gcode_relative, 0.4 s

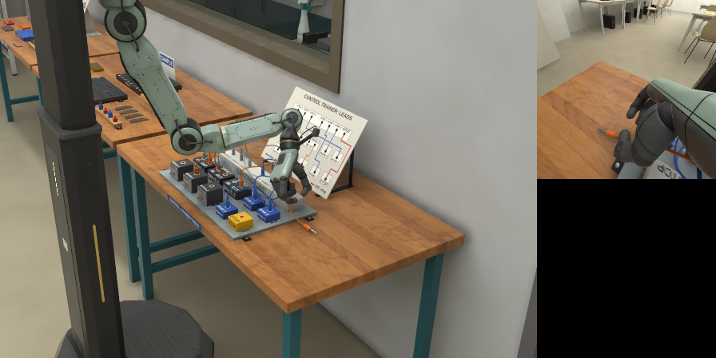R 484 -327 93, 24 -44 -87, -96 -26 -13, 14, tips 22 33 129, 23 79 131, 8 53 90, -13 48 80. Base. Camera -595 -1842 1078, 48 76 -44, 85 -53 1

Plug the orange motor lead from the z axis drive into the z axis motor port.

G91 G1 X-3.4 Y-2.0 Z-41.8 A1.7 B10.5 C-2.3 S13.6
